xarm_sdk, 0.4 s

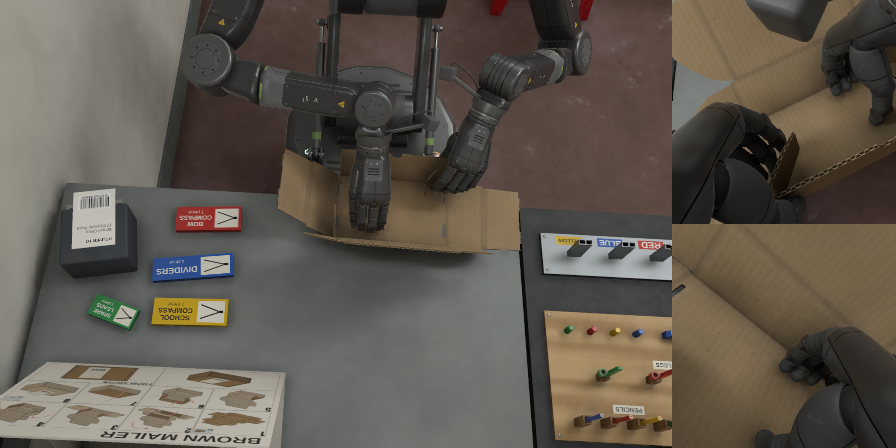R 498 -22 767, 0 0 -100, 100 3 0, 58, tips 16 15 124, 21 88 125, 5 87 125, -12 90 122, -28 92 108. L 433 99 792, 9 -35 -93, -99 10 -13, 32, tips 14 -25 125, 21 -78 125, 4 -66 126, -12 -66 122, -28 -69 110. Base. Camera 1062 -107 1920, -41 1 -91, -4 100 3
right.set_servo_cartesian([498.0, -21.8, 767.3, 179.9, -0.2, 91.6])
right.set_gripper_position(509)
right.move_thumb(15.9, 15.2, 124.3)
right.move_index(20.6, 88.5, 125.4)
right.move_middle(4.5, 86.9, 125.0)
right.move_ring(-12.2, 90.4, 121.6)
right.move_little(-27.9, 91.5, 108.3)
left.set_servo_cartesian([433.1, 98.9, 791.8, -172.0, -19.8, -98.8])
left.set_gripper_position(279)
left.move_thumb(14.0, -25.3, 124.8)
left.move_index(21.2, -78.0, 124.8)
left.move_middle(4.0, -65.6, 125.6)
left.move_ring(-12.3, -65.7, 122.0)
left.move_little(-28.0, -68.6, 109.6)
base.move(0.0, 0.0, 0.0)

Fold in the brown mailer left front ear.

right.set_servo_cartesian([494.6, -23.4, 757.0, 180.4, 0.2, 91.7])
right.set_gripper_position(602)
right.move_thumb(15.2, 5.3, 124.7)
right.move_index(20.6, 88.8, 125.4)
right.move_middle(4.4, 87.9, 125.7)
right.move_ring(-12.2, 90.2, 121.6)
right.move_little(-27.6, 92.7, 108.1)
left.set_servo_cartesian([429.4, 90.0, 795.5, -176.3, -20.0, -96.7])
left.set_gripper_position(0)
left.move_thumb(18.6, -59.1, 109.9)
left.move_index(19.9, -56.2, 119.8)
left.move_middle(4.0, -61.5, 121.5)
left.move_ring(-12.4, -69.7, 122.0)
left.move_little(-27.9, -71.3, 109.6)
base.move(-0.1, 0.1, 0.0)
